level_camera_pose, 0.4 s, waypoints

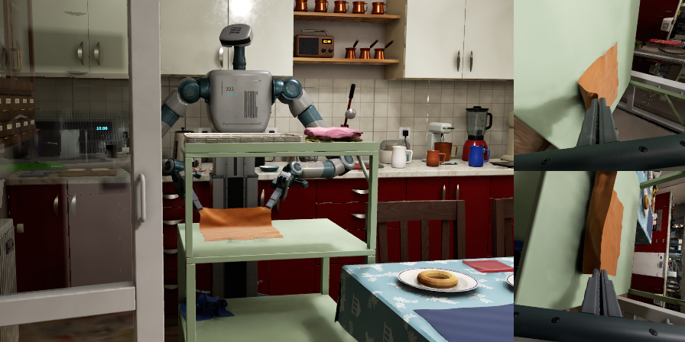R -229 424 2272, 47 56 -69, 12 -81 -57, 2. L 51 426 2329, -42 49 -77, 12 -81 -58, 2. Base. Camera 1301, 0 12 99, 100 -1 0
R443606818547556431512419443002 L513606832458549423512419442002 B500500500

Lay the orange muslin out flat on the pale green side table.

R441614827547555431511418443000 L511614841458548423512419443001
